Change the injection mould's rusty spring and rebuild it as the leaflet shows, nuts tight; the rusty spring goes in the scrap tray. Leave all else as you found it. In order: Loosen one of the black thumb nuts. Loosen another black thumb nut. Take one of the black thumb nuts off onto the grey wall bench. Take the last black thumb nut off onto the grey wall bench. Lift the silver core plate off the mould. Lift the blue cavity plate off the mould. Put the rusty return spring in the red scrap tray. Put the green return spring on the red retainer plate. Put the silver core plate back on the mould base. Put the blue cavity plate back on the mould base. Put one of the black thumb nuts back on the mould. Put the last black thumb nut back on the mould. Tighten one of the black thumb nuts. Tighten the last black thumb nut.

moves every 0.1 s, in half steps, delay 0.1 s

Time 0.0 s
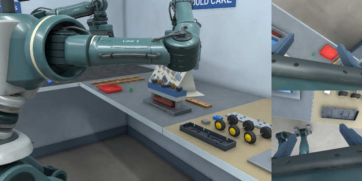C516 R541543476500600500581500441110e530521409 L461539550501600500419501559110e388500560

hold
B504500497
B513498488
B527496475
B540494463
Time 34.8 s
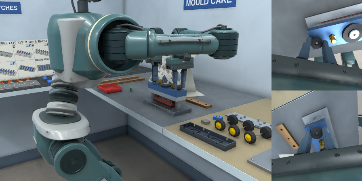C516 R546572516500600500413500450028e566520443 L523573552500600499521499402028e468516603

R500500500501390502500 L499500498503388500500
R500500500500388500500e501498502 L499500498503388500500e502492499
R500500500500388500500 L499502498503388500500
R500500500500388500500 L499502498503388500500
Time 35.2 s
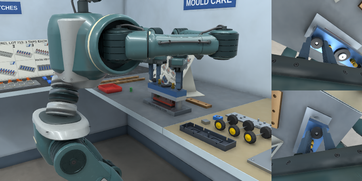C516 R546572515500600500475500403028e566520442 L523573552500600499585499447028e468515604

R500500500500392500500 L499502498501394502500
R500500500500412500500 L500502500501414502500
R500500500500438500500 L500502500500438500500e500490497
R500496500500466500500e500494500 L500498500500466500500
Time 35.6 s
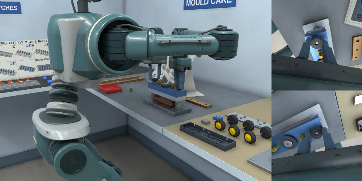C516 R546572515500600500542500409028e566521442 L523573552500600500599500512028e468515603

R500494500 L500496500e498498501
Le503500498
hold
L500498500500500500500
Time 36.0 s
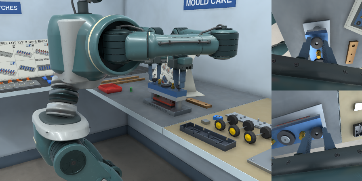C516 R546572515500600500551500414028e566520442 L523572552500600500598500522028e468513603

L500498500
R500496500 L500496500
R500486500 L500484500
R499472498 L498472501
R495462489 L494462509
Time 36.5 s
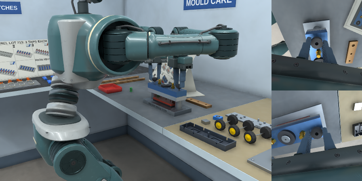C516 R546571515500600500551500414028e566520442 L523571552500600500598500522028e468512603

R490460475 L486462522
R475474449 L470474547
R463490425 L456492569
R457508410498500501500 L448508582
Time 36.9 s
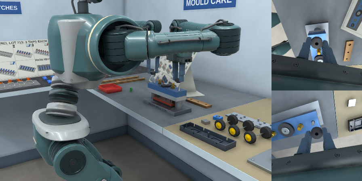C516 R544563510501600501551500414028e566516438 L520564557500600500598500522028e463510606

R457522410e490506425 L447524580
R466544429e491518437 L459546562
R475564452e494526457 L473564542
R487580475 L488578521
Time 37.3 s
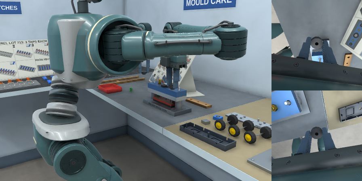C516 R536568493501600501551500414028e565518423 L510569573500600500598500522028e446513612

R495584489 L494584509
R498584497 L498584501
R499584498 L500582500
R500574500 L500572500
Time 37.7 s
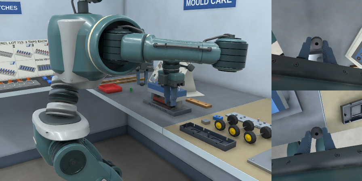C516 R534585489500600500551500414028e564527420 L508586576499600500598501522028e444521613

R500560500 L499560498
R500540500 L499540498
R502524499500500500515 L500522500500500500515
R500510500500500500514 L501508502500500500514
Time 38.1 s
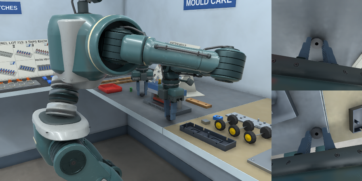C516 R534598490500600500551500414028e563533421 L508599575499600500598500522028e445527612

L500502500
hold
hold
hold
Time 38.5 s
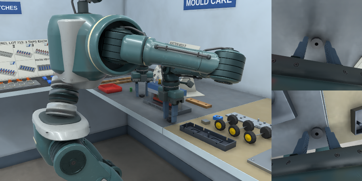C516 R534599490500600500551500414042e563534421 L508600575499600500598500522042e445527612

hold
R500484500500508500532 L500484500
R500464500500518500500 L500464500e497478502
R500436500500532500500 L500436503e489464505
R500412500500544500500 L497420507500506500486
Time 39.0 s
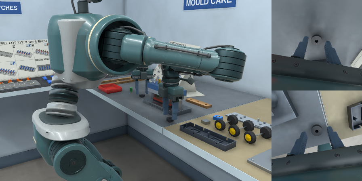C516 R534594489500600500543500410056e563532420 L508595576500600500598500522042e445525612

R501396502500552500500 L496432508500540500500
R500392507500556500500e506444508 L495456506498578501500
R502402530500566500500 L495472506498600501500
R502416558498574501500 L496476508498604501500
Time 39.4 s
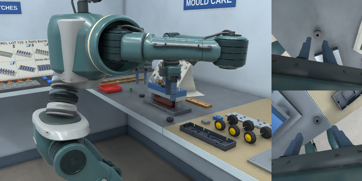C516 R534573490500600501506501400074e564523420 L507582577500600500599500485028e442519613

R501448586498576501500 L495476511498606501500
R502478605500574500500 L494476512498606501500
R502498615500570500500 L494476512500606500500e488490501
R502502615500568500500 L493476510500606500500e490484500
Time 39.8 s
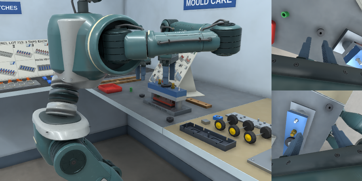C516 R534563509500600500454500411074e566516438 L506577579499600500562500421028e440518613

R503502609500564497500e486488599 L493476510498604501500
R503502599500558497500e482486585 L493476510498606501500
R504506574502544499500 L494476512497606500500
R503512545502528499500 L494476512497606500500
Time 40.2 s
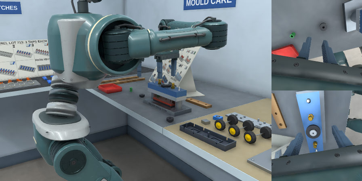C516 R534563530500600499421499439074e564514459 L504572581499600500491500400028e437515613

R502512520502512499500 L494476509498604501500
L494478509500598500500
L496482508500580500500
L496488505500556500500
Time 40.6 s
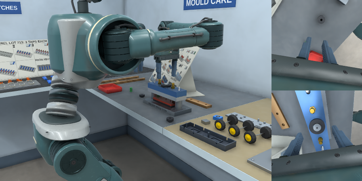C516 R534565534500600500416500446074e562515464 L503567583500600500428500431028e435515614

L498494504500530500500
L498498501
hold
hold
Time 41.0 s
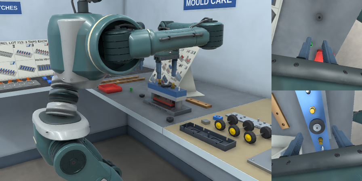C516 R534565534500600500416500446074e562515464 L502566584500600500416500446028e434515614

hold
R500512500
R498526501
R497546500
R499560498
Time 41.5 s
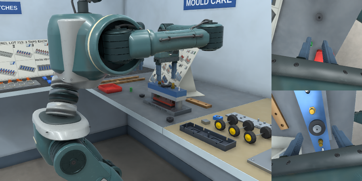C516 R534569534500600500416500446074e562516464 L502566584500600500416500446028e434515614

R500566500
R500564500
R500552500
R499536498
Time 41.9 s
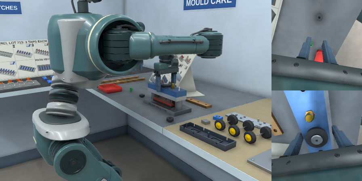C516 R534582534500600500416500446074e562523464 L502566584500600500416500446028e434515614

R500518500
hold
hold
R500500500500500500460
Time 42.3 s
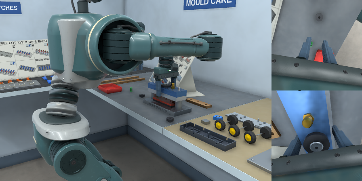C516 R534585534500600500416500446074e562525464 L502566584500600500416500446028e434515614

R500500500500500500460
R500500500500500500460
R500500500500500500460
R500500500500500500490
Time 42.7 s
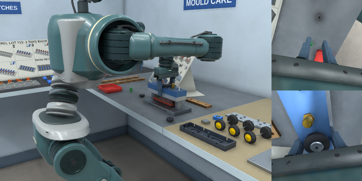C516 R534585534500600500416500446058e562525464 L502566584500600500416500446028e434515614

R500500500500500500490
R500500500500500500490
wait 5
R500484500
R500468500
R501444502
R498428501
R500414503
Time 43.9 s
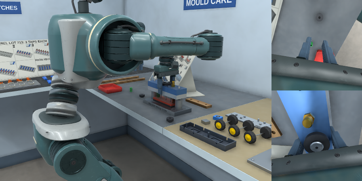C516 R534582534500600499416499446058e562523464 L503566584500600500416500446028e434515614

R500418500
R506426491
R514442475
R532460449
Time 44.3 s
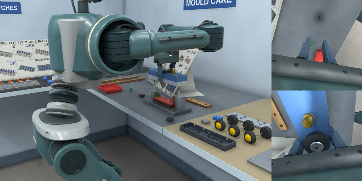C516 R534567533500600500416500446058e562516463 L503566584500600500416500446028e434515614

R548478426 L500500497
R558490409 L508500484
R558490406 L518498470
R558490406 L533498447e554488493
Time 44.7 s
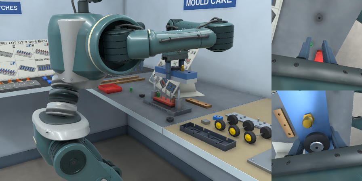C516 R544563520500600500416500446058e566515448 L503566583500600500416500446028e435515614

R558490406 L544500428e580488484
R560490405 L554500414e592486478
R560490405 L558500409
R558490406 L558500406
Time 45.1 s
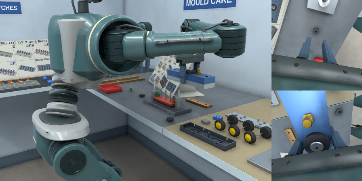C516 R556564500500600500416500446058e565517425 L512566569499600500416500446028e450512611

R558490406e470500411 L558504409
R556490410500500500500e466498416 L552518418
R552488418e468500432 L541534433
R538488440e475498452 L522542462
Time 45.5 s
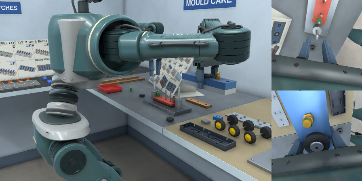C516 R569564481500600500416500445058e559517406 L524568551499600500416500446028e470512602

R526488461 L508536487
R510490483 L500522500
R503488493
L497500500
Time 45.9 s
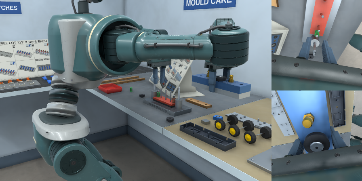C516 R575564471500600500416500445058e555518399 L528575546499600500416500446028e475515599

R498488501 L497500500
hold
hold
R497488502
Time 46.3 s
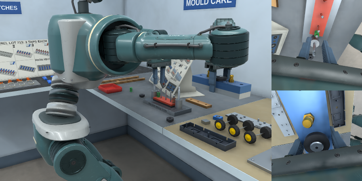C516 R575564471500600500416500445058e555518399 L527575545500600500416500446028e475515599

L496498501
R497488502
hold
hold
hold
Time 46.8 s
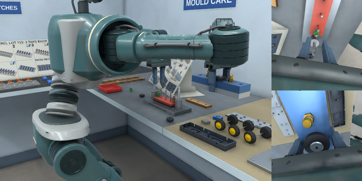C516 R575563471500600500416500445058e555518399 L527575545500600500416500446028e475515599

L508500487
L518500470
L533500447
L546500430
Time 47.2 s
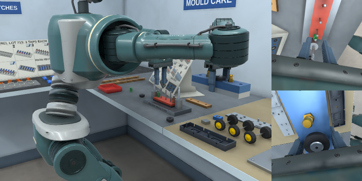C516 R575563471500600500416500445058e555518399 L530575541499600500416500446028e478515597

L552500418
L549500420
L539500437
L525498460
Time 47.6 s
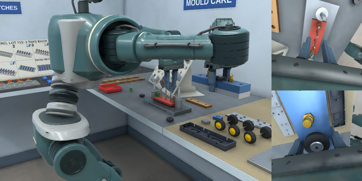C516 R575563471500600500416500445058e555518399 L540575525499600500416499446028e490516584

L510498480
L503498493
hold
hold
L498514501
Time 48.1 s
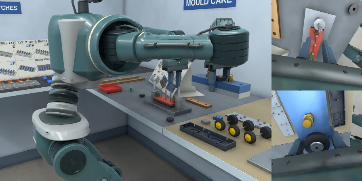C516 R575563471500600500416500445058e555518399 L543575521499600500416499446028e494516578

L498532501
L497552500
L497562500
L497556500
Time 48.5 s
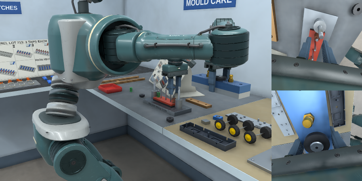C516 R575563471500600500416500445058e555518399 L543583521499600500416499446028e494519578

L498540501
L498520501
hold
hold
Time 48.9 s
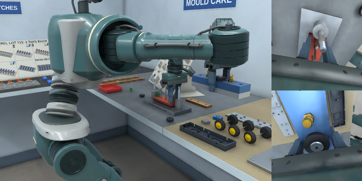C516 R575563471500600500416500445058e555518399 L543590522499600500416499446028e495524578

L498498501500500497472
hold
hold
L500500500
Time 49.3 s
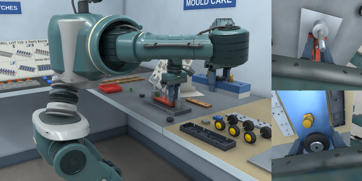C516 R575563471500600500416500445058e555518399 L543590522500600500416500446016e494524578

hold
hold
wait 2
L497484500
L497466500
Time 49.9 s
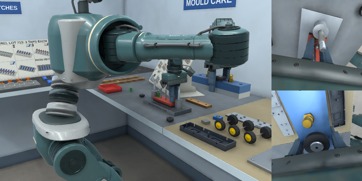C516 R575564471500600500416500445058e555518399 L543590522500600500416500446014e494524578

L500444500
L497432500
L500422500
L495424504
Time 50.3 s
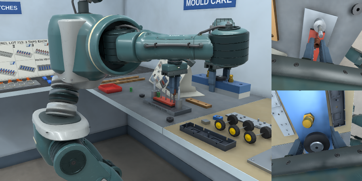C516 R575564471500600500416500445058e555518399 L543578522501600500416501446014e494519579

L478434524
L455448547
L436468569
L427486577500500503500e429490576
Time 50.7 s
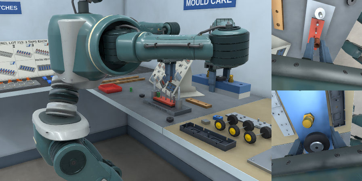C516 R575564471500600500416500445058e555518399 L537566528501600500416501446014e490512584

L425498581e421494575
L424500582
L423500581
L424500582
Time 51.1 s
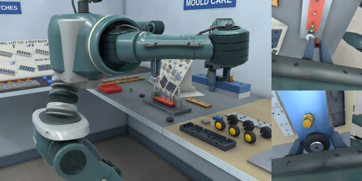C516 R575564471500600500416500445058e555518399 L521565545500600500416500446014e474511599

L424500582
L424500582
L423500581
L424500580
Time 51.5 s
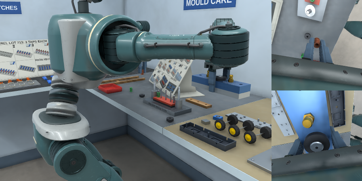C516 R575564471500600500416500445058e555518399 L506565562500600500416500446014e452513610

L425500581
L425500581
L424500582
L424500582
